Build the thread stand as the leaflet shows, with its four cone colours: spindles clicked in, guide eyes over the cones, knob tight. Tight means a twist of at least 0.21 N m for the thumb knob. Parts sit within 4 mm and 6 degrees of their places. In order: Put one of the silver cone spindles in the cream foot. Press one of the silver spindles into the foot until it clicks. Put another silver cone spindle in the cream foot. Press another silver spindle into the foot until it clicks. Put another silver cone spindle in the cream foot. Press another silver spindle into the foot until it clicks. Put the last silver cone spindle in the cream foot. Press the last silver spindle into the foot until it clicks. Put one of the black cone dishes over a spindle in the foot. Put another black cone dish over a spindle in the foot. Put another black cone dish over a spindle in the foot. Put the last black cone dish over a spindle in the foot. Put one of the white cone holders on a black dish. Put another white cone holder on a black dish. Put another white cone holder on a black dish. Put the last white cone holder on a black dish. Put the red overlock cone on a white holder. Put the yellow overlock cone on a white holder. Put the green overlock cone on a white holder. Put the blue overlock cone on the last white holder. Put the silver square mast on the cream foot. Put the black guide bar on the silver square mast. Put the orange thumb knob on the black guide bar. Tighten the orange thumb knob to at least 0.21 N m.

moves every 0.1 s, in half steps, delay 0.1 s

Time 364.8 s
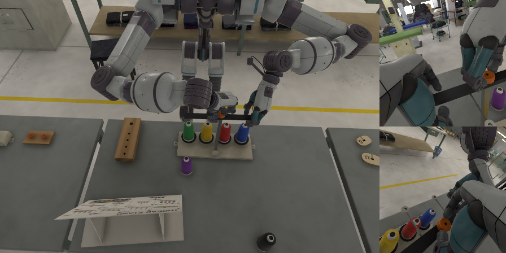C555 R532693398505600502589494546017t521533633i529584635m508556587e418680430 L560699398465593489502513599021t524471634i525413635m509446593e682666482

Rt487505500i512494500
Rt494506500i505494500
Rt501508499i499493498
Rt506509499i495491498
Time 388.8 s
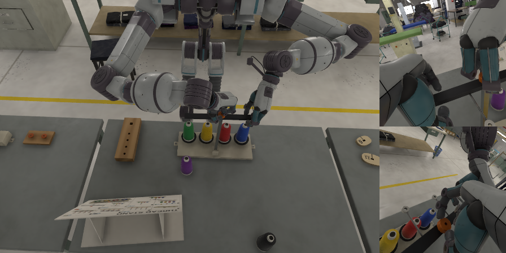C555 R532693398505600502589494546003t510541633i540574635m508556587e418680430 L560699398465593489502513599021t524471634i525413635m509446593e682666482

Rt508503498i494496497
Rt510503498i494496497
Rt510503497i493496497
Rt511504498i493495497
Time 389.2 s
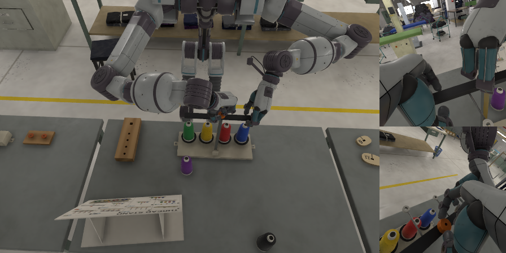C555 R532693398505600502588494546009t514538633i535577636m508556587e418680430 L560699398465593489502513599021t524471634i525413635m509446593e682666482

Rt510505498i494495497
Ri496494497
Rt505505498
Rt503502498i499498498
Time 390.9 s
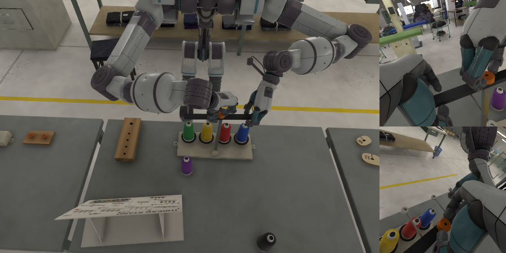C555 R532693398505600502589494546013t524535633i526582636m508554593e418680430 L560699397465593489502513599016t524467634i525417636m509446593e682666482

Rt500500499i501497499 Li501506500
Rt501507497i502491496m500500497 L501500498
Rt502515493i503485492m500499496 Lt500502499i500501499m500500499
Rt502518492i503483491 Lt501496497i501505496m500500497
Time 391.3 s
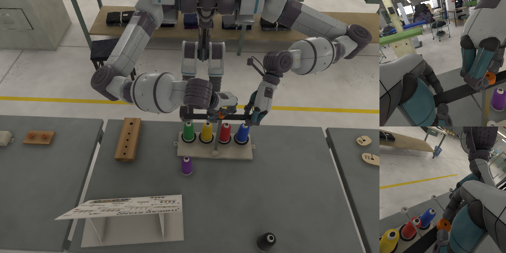C555 R532693397505600502589494546011t525535633i527580635m508554591e418680430 L560699397465593489502513599012t524466634i526422636m509446593e682666482

Rt502519492i503481491m500500496 Lt501489495i502511494m500501496
Rm500500496 Lt502483493i503515492m500500496
Rm500500496 Li502512494m500500496
Rm500500496 Lt501484494i502514494m500500496
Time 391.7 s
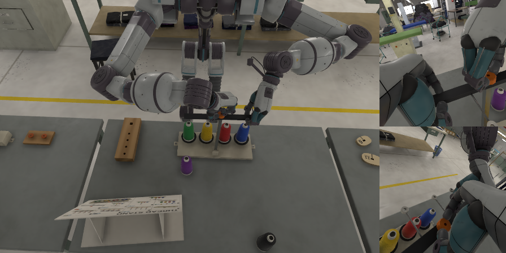C555 R532693397505600502589494546011t525536633i526579635m509554586e418680430 L560699397465593489502513599007t525463632i527426633m509446588e682666482

Lt501486495i502513495m500500496
Rm500500496 Lt501489496i502511496m500500496
Lt501491497i502509497m500500496
R500500500500504500500m500501497 Lt501495498i501505498m500500496
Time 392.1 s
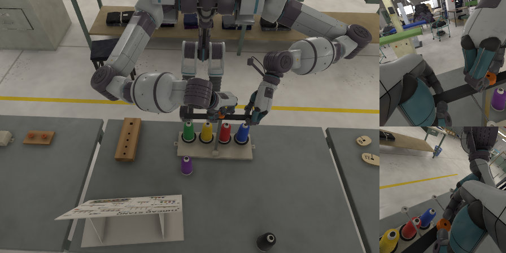C555 R532693397505600502589494546011t525536633i526579635m509554581e418680430 L560699397465593489502513599006t524462633i527426634m509446583e682666482

R500500500500514500500 Lt500497499i500503499m500500496
R498502499500522500500 Lt500499499i500502499m500499497
R498500499500524500500m500501499 Lt500499500i500501500m500499499
R498500499500524500500 Lt500500499m500499502
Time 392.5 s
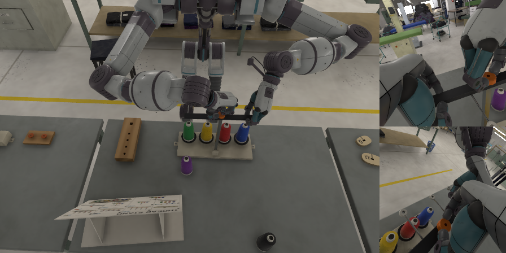C555 R532693398505600502594495535011t523536633i527579635m509555579e415680431 L560699397465593489502513599008t524463633i527424635m509445579e682666482

R499502498501526498500 Lm500500504
R499502498500524500500
R498502499500516500500 Lt500498500i500504499
R501502498500512500500 Lt500495499i501506497m500500499
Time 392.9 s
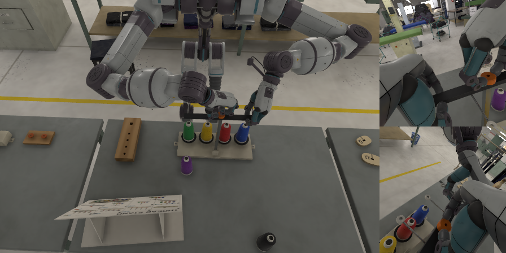C555 R532693398506600501598494521011t522536633i527579635m509556579e411681433 L560699397465593489502513599009t524463632i526424635m509445583e682666482

R499502498500510500500 Lt500494499i501508497m500500498
R499502498500510500500 Lm500499497
R499502498500510500500 Li501506498
R499502498500510500500 Lt501497499i501505498
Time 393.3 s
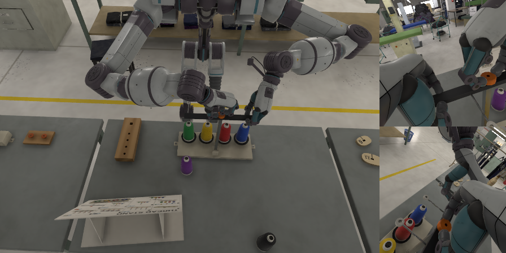C555 R532693398506600501599494515011t521536633i527579635m509556579e410681434 L560699397465593489502513599008t524462633i527425635m509444580e682666482

R499502498500510500500 Lt501498500i501504499m500500499
R500500500500500500500t507519492 L500500500t500499500m500501500
Li500504499m500501502
hold
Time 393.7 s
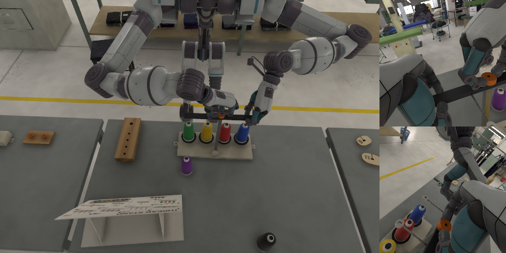C555 R532693398506600501599494514011t522536633i527579635m509556579e410681434 L560698397465593489502513599008t524463633i527424635m509445580e682666482

Lm500500502
hold
Lm500500501
R501500498500494500500 Lt500499500i500503499m500500502
R501500498500484500500t508519491 Lt501500500i500502499m500500503
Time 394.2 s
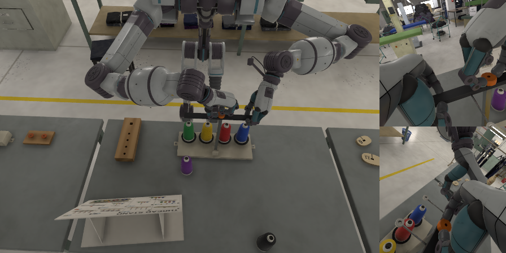C555 R532693398506600501599494516011t522536633i527579635m509556579e410681434 L560698397465593489502513599008t524463633i526424635m509445582e682666482

R501500498500478500500 Lm500501504
R501500498500474500500 Lm500501504
R501500498500480500500 Li500501500m500500504
Lt499500500
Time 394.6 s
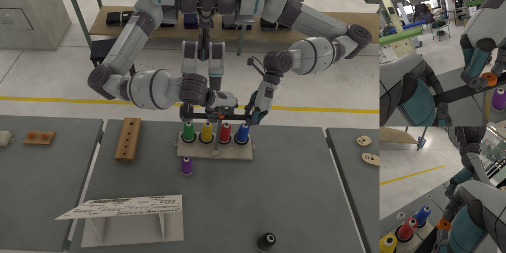C555 R532693398506600502594494532012t526536633i526579635m509556579e414681432 L560698397465593489502513599008t525464633i526425635m509446587e682666482

Lm500500502
Lm500500502
Rt503518492i503483492
Rt501509497i501491497 Li500501500m500499500
Rt500499500i500499500 Li500499500m500500499
Ri500501500 Lt500501500
Rt500499500 Li500499500
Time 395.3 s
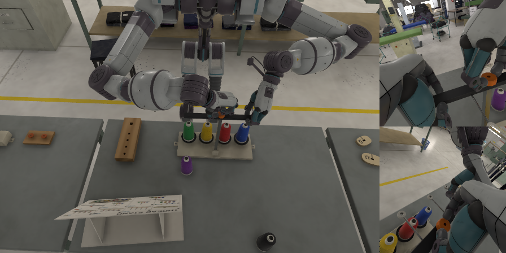C555 R532693398506600502594494532014t526534633i526581636m509556579e414681432 L560699397465593489502513599010t524464633i526423636m509446589e682666482

Rt500499500i500501500 Lt500502500i500499500
Rt500498500i500501500 Lt500502500i500498500
Rt500494500i499506499m500500501 Lt500505500i499494500
Rt499493500i499508499m500499507 Lt500508501i498490499m500500502
Rt499496500i499506500m500500507 Lt500506500m500500503
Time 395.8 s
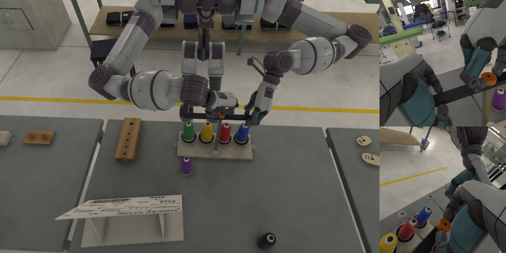C555 R532693398506600502594494532022t526529633i526586635m509555581e414681432 L560699397465593489502513599019t524470633i526417635m509446589e682666482

Ri499502500m500500507 Lt500502500m500500503
Rt499501500m500500507 Li500498500
Rm500499506 Lt500499500m500500501
Rm500499504
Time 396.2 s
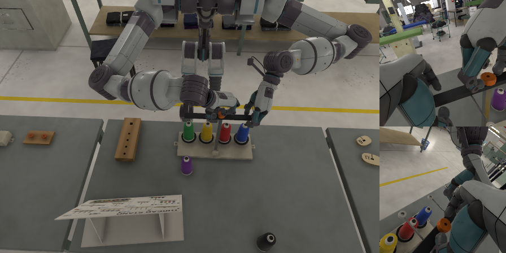C555 R532693398506600502594494532024t525528633i525589635m508555591e414681432 L560699397465593489502513599023t524472633i525412635m509446592e682666482

hold
Rm500500501
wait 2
R500492500 L500492500
R500478500 L500480500
R489460503500506500500 L508460500502500494500
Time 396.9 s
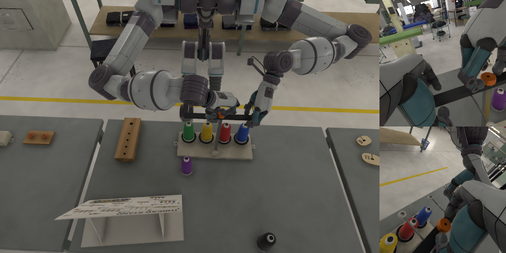C555 R532692398506600502594494532023t525528633i525589635m508554593e415680431 L560697397465593489502513599023t524472633i525412635m509446593e682665482

R469448505501518502500 L522442503504500487500
R441452507501528502500 L539430508507500477500
R419468511501534502500e416474543 L557428511511500472500
R406480513501536504500 L564428511512500468500
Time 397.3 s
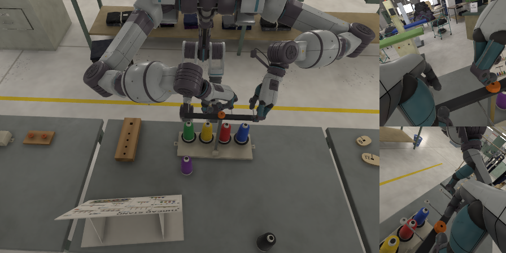C555 R524682399505600502598495518023t524528633i525589635m508554593e403675436 L566686398475597492503510599023t524472633i525412635m509446593e683659480

R404476514501538504500 L564428509512500468500
R406472513501538504500 L556438509511500472500
R407468511501538504500 L546450508509500478500
R409466510501536504500 L530470505505500485500
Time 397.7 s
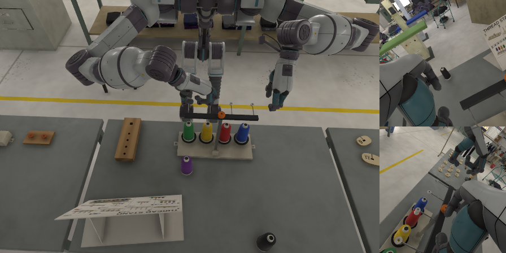C555 R504677402502600501600498491023t525528633i525589635m508554593e385670449 L579672400495600498504502600023t524472633i525412635m509446593e682652477

R411466510499536502500 L512486502502500492500
R419470511499532502500e436464564
R434476509501526504500
R459484504501516502500
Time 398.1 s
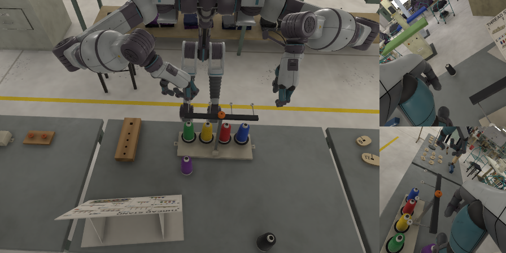C555 R486671405501600500594499467023t524528633i525589635m508554593e372663463 L582669400499600500505500600023t524472633i525412635m509446593e682652476

R483494501
hold
R502500499499500502500
hold
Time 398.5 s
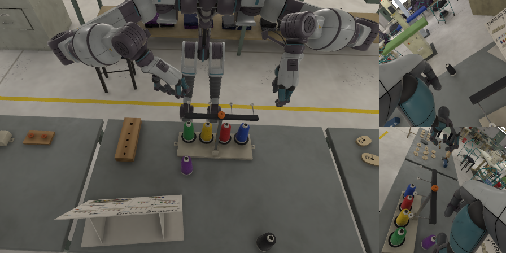C555 R482669405500600500593500462023t525528633i525589635m508554593e370662465 L582669400500600500505500600023t524472633i525412635m509446593e682652476

R500500500
hold
hold
hold
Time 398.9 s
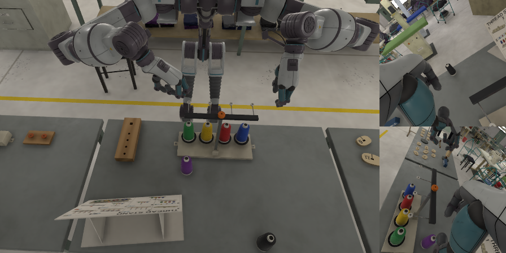C555 R483669405500600500592500462023t524528633i525589635m508554593e370662464 L582669400500600500505500600023t524472633i525412635m509446593e682652476

hold
hold
hold
hold
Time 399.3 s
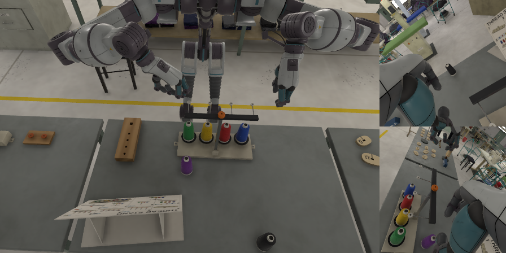C555 R483669405500600500592500462023t524528633i525589635m508554593e370662464 L582669400500600500505500600023t524472633i525412635m509446593e682652476

hold
hold
hold
hold
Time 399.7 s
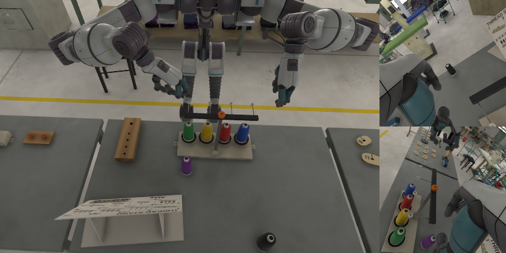C555 R483669405500600500592500462023t525528633i525589635m508554593e370662464 L582669400500600500505500600023t524472633i525412635m509446593e682652476

done
